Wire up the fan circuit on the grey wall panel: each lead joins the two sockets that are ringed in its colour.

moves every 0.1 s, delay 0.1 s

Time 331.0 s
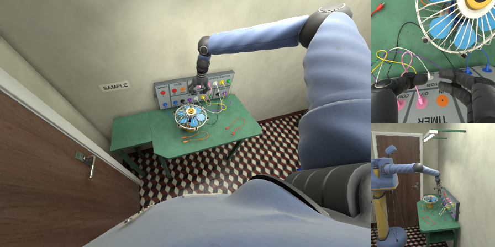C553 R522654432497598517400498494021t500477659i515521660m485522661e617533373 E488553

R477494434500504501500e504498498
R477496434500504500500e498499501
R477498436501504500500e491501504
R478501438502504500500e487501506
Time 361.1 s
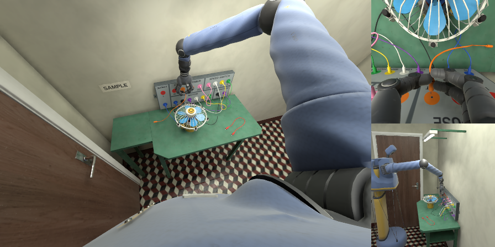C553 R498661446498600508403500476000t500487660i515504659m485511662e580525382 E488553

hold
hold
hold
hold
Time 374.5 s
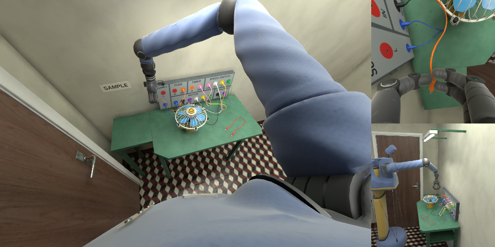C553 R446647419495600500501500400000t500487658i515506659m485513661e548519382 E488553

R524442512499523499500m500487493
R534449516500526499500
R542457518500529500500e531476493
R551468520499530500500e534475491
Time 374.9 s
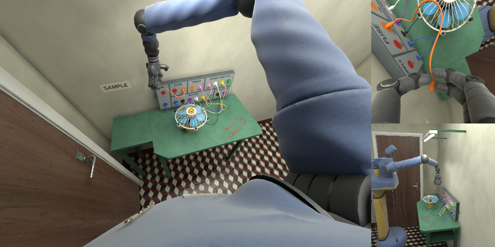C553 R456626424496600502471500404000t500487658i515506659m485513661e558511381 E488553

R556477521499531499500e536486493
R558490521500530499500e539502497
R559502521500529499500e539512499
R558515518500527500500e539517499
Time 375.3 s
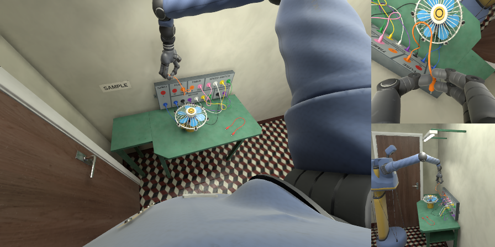C553 R479616434496600503432500427000t500487658i515506659m485513661e575504378 E488553

R556524516500524500500
R552529514500521499500
R547533513500518499500t500512493i500493496m500488494
R537536510500512499500t500510495i500494497m500489495
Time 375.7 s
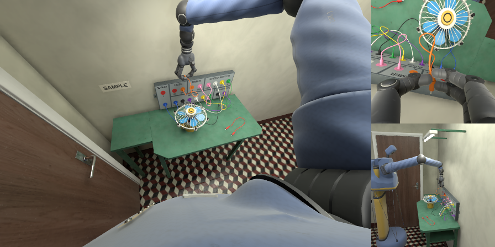C553 R506628443498600504409500459000t500487658i515506659m485513661e594515377 E488553

R527538508t500507496i500497498m500492496e512523502
R518539506501499500500i500496498m500491496e506521503
R512540504501495500500t500507496e503524504
R506535504501495500500t500508495i500495497e499530506
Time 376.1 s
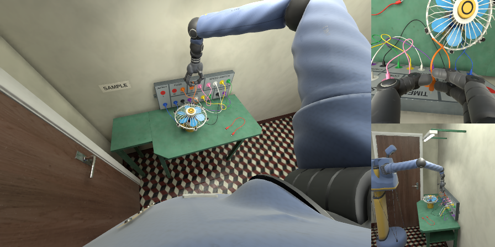C553 R517645447498600504406500465000t500487659i515507660m485513661e598524378 E488553

R503528505500496499500t500510494i500494496m500489494
R500522506t500509495m500490495
R498518506t500506496i500496498m500492496
R498513504
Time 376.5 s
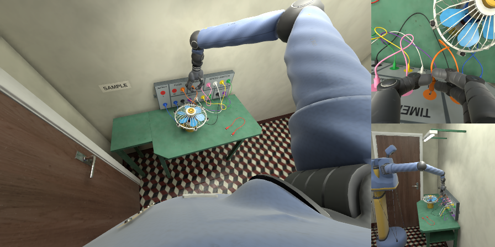C553 R518657450499600503408500460000t500487659i515507660m485513661e596532380 E488553

R499507502
R499502500
hold
hold
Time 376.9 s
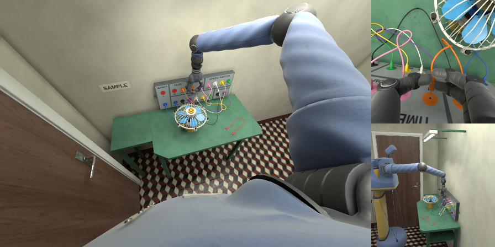C553 R518661451499600503408500460001t500487659i515507660m485513661e595534380 E488553

hold
hold
R498499501501501500500
R497499504502501501500
R497499504503501501500
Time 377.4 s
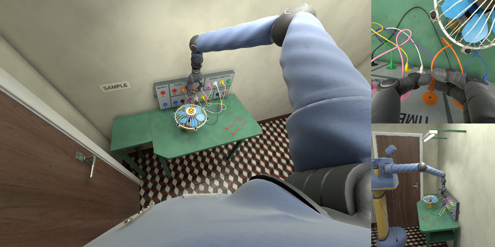C553 R517661452499600504408500461001t500487659i515507660m485513661e595534380 E488553

R498499503503501501500
R498499502502501501500
R498499502
R497500502501501500500
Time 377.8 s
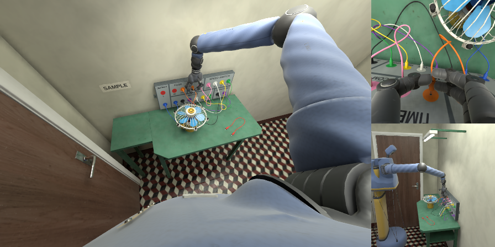C553 R517661454497600507407500462001t500487659i515507660m485513661e596535380 E488553

R497502502
R498502502
R499501502
R498500503
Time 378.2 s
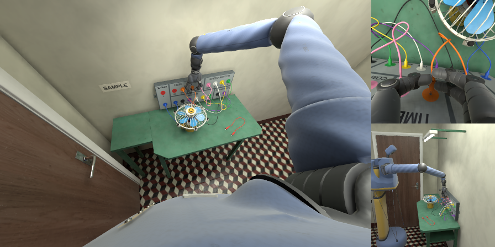C553 R516663455497600508407500463001t500487659i515507660m485513661e595536381 E488553

R498499503
R498498505t500507496
R497498507t500509495i500495496m500490495
R496498509t500510495i500494496m500489495
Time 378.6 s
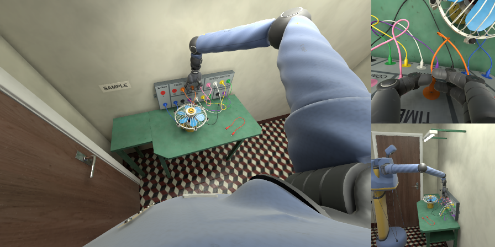C553 R515663458497600508407500463001t500487658i515507660m485513661e593536382 E488553

R496498510t500511494i500493495m500488494
R496498510t500512493i500492495m500487494
Rt500513492i500491495m500486493
R498499503
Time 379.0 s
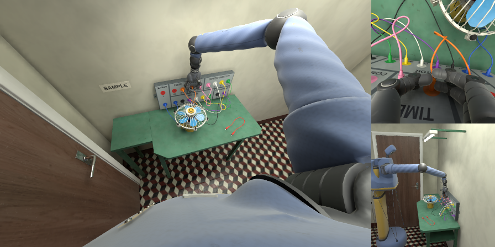C553 R515663460497600508407500463000t500487658i515507660m485513661e591537383 E488553

R499499500
hold
hold
R499498498
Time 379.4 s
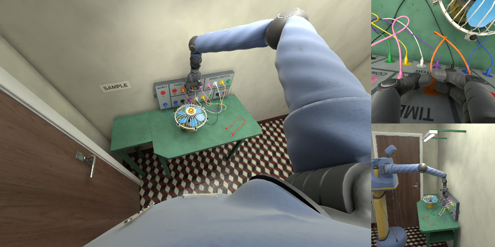C553 R515663459497600508407501463000t500487658i515506659m485513661e592537382 E488553

hold
R499498499500500500500
hold
R499498498
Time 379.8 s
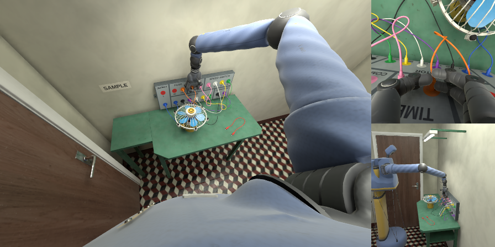C553 R515662459497600508407500463000t500487659i515506660m485513661e593537381 E488553

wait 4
Rt500511493i500494496m500488494
Rt500502496i500503498m500497496
Rt500493499i500512500m500506498
Rt500491500i500514501m500508499
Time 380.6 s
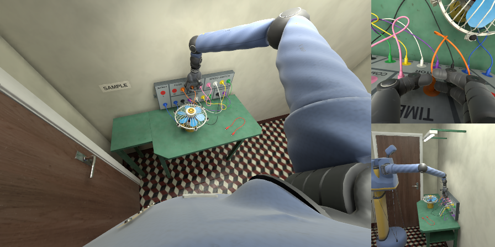C553 R515662458497600508407500463005t500485657i515511659m485514660e593536381 E488553

Rt500490502i500512501m500508500
Rt500495501i500506501m500504501
Rt500499500i500502500
hold
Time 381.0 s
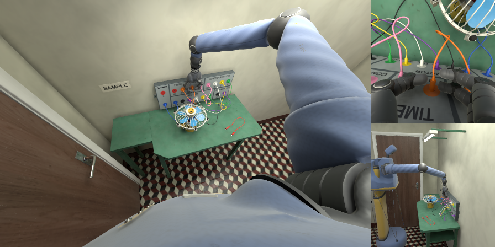C553 R515662459497600508407500463022t500477659i515521660m485521660e593536381 E488553

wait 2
R500493498
R501486496500499500500
R507485490500495500500
R516491481499489499500
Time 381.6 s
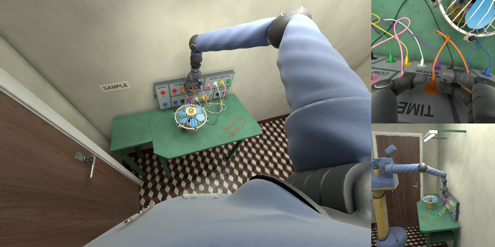C553 R516660458497600508407500462021t500478658i515521660m485521660e594535381 E488553

R527499473499483499500
R533504468499478499500
R540510464499474499500e540496484
R545516460498471499500e541497482
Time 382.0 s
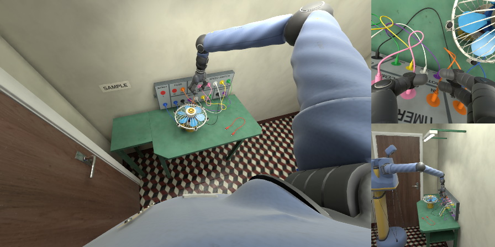C553 R526659448497600507418501442021t500478658i515521660m485521660e607532376 E488553

R546520460498469500500e543502480
R545522461498469500500e541508480
R544525461498470499500e542521479
R543527461499470499500
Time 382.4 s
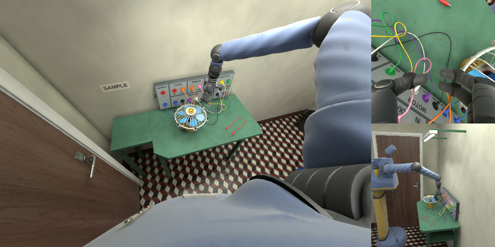C553 R548669431495600503456500410021t500478658i515521660m485521660e630534366 E488553

R544529461499469499500e541525475
R543529461500469499500e539524474
R544530459500469499500e539524471
R544529460500469499500
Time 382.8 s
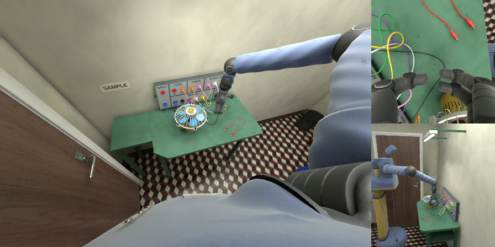C553 R564680417495600500495500400021t500478658i515521660m485521660e643541357 E488553

R544530460499469499500e535521470
R542528461500469500500e532518469
R541529461500470500500
R537526465500473500500
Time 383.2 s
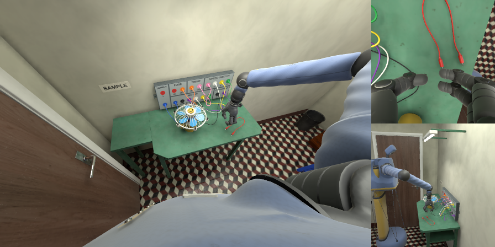C553 R583694401496600498540500408021t500478658i515521660m485521660e658549344 E488553

R530519473500478500500
R522514479500484500500
R514509486500490500500
R508505491500494500500e511522484
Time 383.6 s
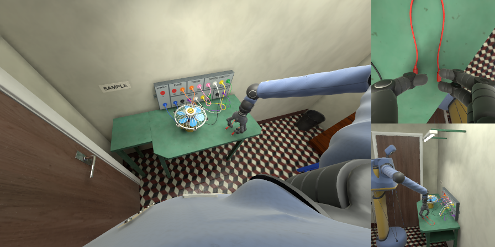C553 R598704388496600497569500428021t500478658i515521660m485521660e667552334 E488553

R504501495500497500500
hold
hold
hold
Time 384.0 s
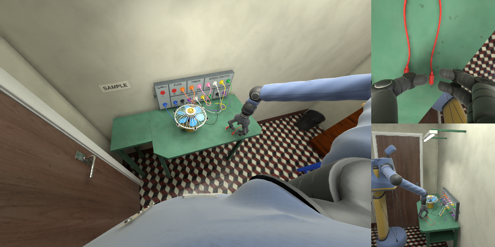C553 R599705387496600497572501431021t500478658i515521660m485521660e670557330 E488553

hold
R499500499
R498505499
R497511499
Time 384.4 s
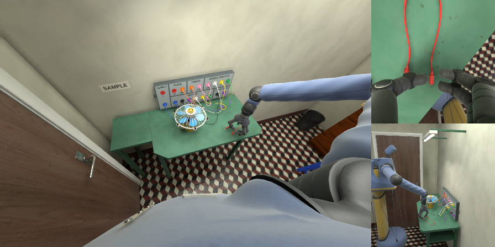C553 R599705387496600497572500430021t500478658i515521660m485521660e670557331 E488553

R497513499500499499500
R498511499
R498508499
R499505499
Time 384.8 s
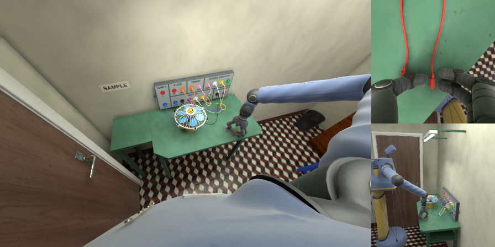C553 R599711387497600496572500431021t500478658i515521660m485521660e668559333 E488553

hold
R500499499
Ri500500501
hold
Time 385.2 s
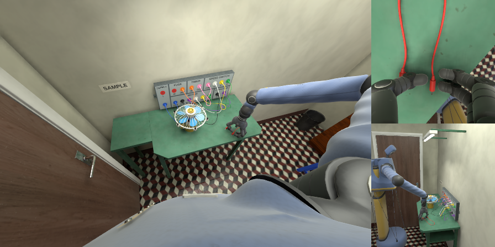C553 R599712387497600497572500431021t500478658i515521659m485521660e667560334 E488553

Rt500505500i500497501m500496500
Ri500496501m500495500
Ri500496501m500495500
Rt500503500i500495500m500495499
Rt500503500i500495500m500495499
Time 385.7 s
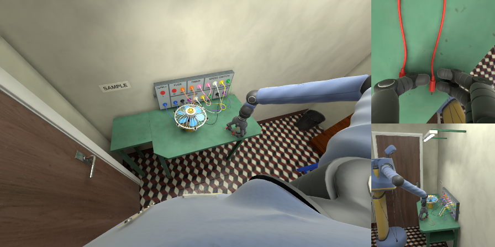C553 R599712387497600497572500431011t500483658i515516660m485516660e668560334 E488553

Rt500503500i500495500m500495500
Rt500498500i500496500m500501500
Ri500496501m500501500
Ri500496501
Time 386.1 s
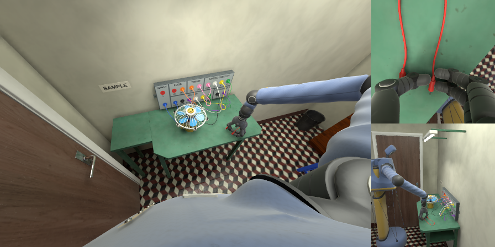C553 R599712387497600497572500431007t500483658i515511660m485514660e668560334 E488553

Rt500501500i500499500
Rt500506497i500498498m500496498
Rt500511495i500494496m500492496
R499499499t500513493i500491495m500489495
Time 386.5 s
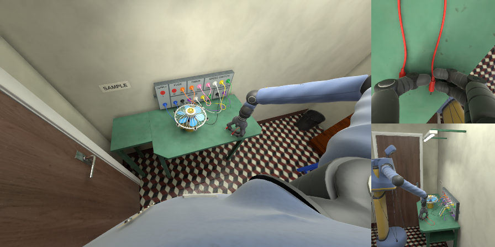C553 R599712387497600497572500431003t500486657i515508659m485513659e667560334 E488553

Rt500508496i500494497m500492496
Rt500504498i500497499m500494498
Rt500505498i500497499m500493498
Rt500507497i500495498m500492497
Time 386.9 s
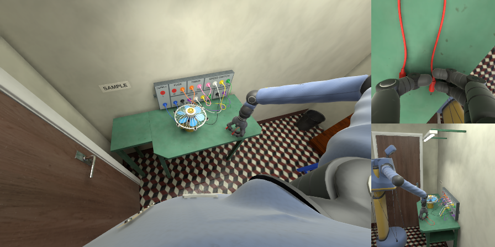C553 R599712387497600497572500431002t500486657i515508659m485513660e667560334 E488553

Rt500508496i500494497m500491496
hold
hold
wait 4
R492492494500502500500
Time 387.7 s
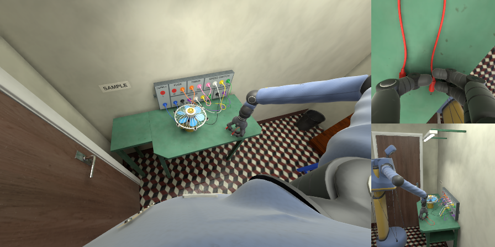C553 R599712387497600497572500431001t500487657i515507659m485513660e667560334 E488553

R483484489500504500500
R471477483501506500500
R461474478501508500500e495495506
R453477473500510499500e489497514
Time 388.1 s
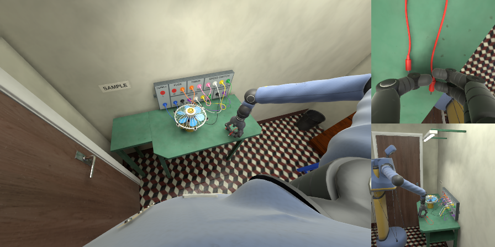C553 R590705382497600498567501426001t500487657i515507659m485513660e668559333 E488553

R446483469500512499500t500509495i500493496m500490495e484501520
R443488467500512500500t500511495i500492496m500489495e479503524
R442491467500512500500t500512493i500491495m500488494
R442492466500513500500
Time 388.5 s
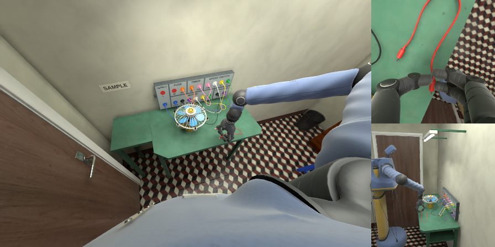C553 R565699367498600499552501415000t500487658i515507659m485513660e658559344 E488553

R442493465500513500500t500512493m500487494e464510533
R442493466500513500500e457509536
R442493467500513500500e451509537
R441493468500512500500
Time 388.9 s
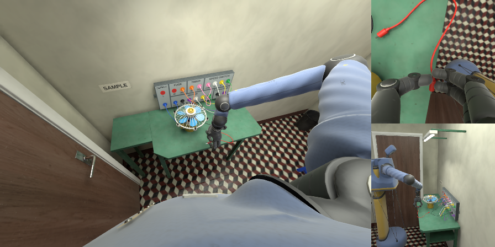C553 R544696354498600500537501407000t500487658i515506659m485513661e645562356 E488553

R442493469499512500500
R441493473499513500500
R441491479500513500500e435506531
R439489492500513500500e432501527
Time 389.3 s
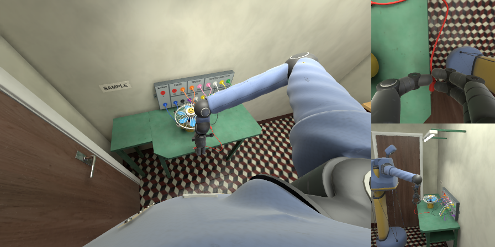C553 R517694341498600501517501401000t500487658i515506659m485513661e611567375 E488553

R437487506500513500500e436497522
R438486517500512500500e443494517
R440485524500512500500
R444486526500512500500t500511494i500492496m500488494
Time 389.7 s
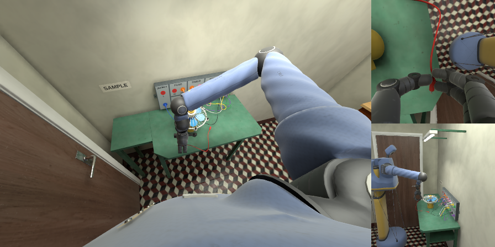C553 R491688347499600501498501400000t500487658i515506659m485513661e585565383 E488553

R446486526500511500500t500509495i500494497m500490495e455489508
R445486527500511500500e450475508
R444485529500512500500e451474506
R443485530500513501500i500493496m500489495e454487502
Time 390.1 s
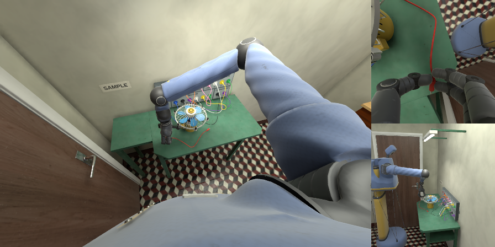C553 R467682358500600500481500402000t500487658i515507660m485513661e563556386 E488553

R443485530501513501500i500494496m500490495e457496500
R444485531501513501500i500493496m500489495e453489499
R444487530500513500500t500511494i500492495m500488494e448480497
R443484531501513501500t500512493i500491495m500487493e450482495
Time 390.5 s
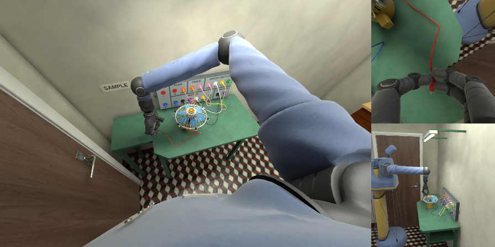C553 R443677371500600499462499408000t500487658i515506660m485513661e542550385 E488553

R442484531501513501500t500513492i500491494e452492493
R445486531501513501500e448487489
R448485533501514500500e449485488
R462481540501516501500e463489489
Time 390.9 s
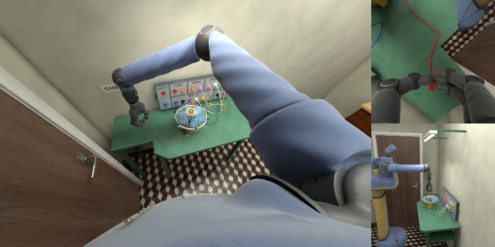C553 R422674383500600499447499415000t500487658i515506659m485513661e526549382 E488553

R484484542501518500500
R517482542501517501500
R544486536501515501500t500510494i500494496m500489494
R559490532501514501500i500493496e550491512
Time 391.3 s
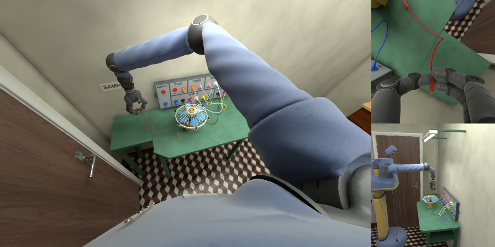C553 R421664401500600500427500431000t500487658i515506659m485513661e520541380 E488553

R560491530500513500500t500509495i500494497m500490495e544481508
R556491532500513500500e543485506
R552494534500513499500i500494496e540497505
R544493538500513499500e530500503
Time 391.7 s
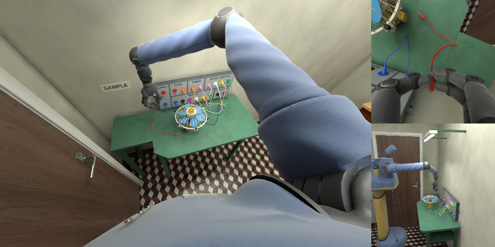C553 R447662417499600500414499449000t500487658i515506660m485513661e544536385 E488553

R534496538500512499500t500510495i500493496m500489495e518501501
R523498531500509500500t500509495i500494496m500490495
R515497522501506500500
R509497513501504499500
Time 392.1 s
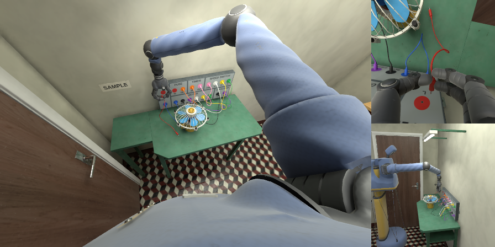C553 R457660430499600500408499461000t500487659i515506660m485513661e550535385 E488553

R505498507
hold
hold
hold
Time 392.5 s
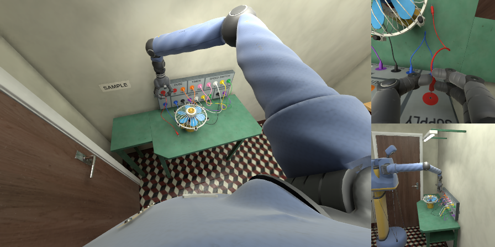C553 R460660434500600500407500463000t500487658i515506660m485513661e551536385 E488553

hold
hold
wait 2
R498499501502500501500
R498500503504500501500
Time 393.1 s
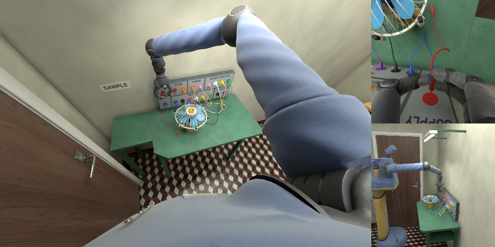C553 R459660434500600501407500463000t500487659i515506660m485513661e551536385 E488553

R498500503504500501500
R498500503504500502500
R498499502
R499500501502500501500
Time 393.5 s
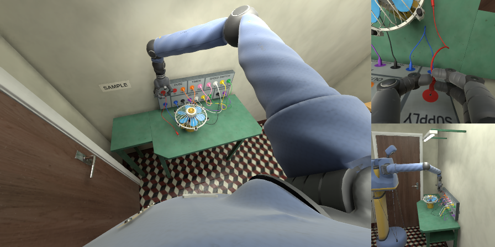C553 R459661436497600506407500463000t500487659i515506660m485513661e553536385 E488553

R498501502
R498502502501500500500
R498502502
R498501502
